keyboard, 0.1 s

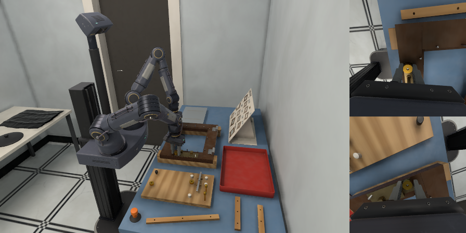R -36 819 1146, 0 100 1, -86 0 51, 31. L -43 818 1467, 1 100 0, 92 -1 -39, 23. Base. Camera 907, -2 45 89, 100 5 0

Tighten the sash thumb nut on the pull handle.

R> r1 w1 e11 x14 L> r1 q24 x6
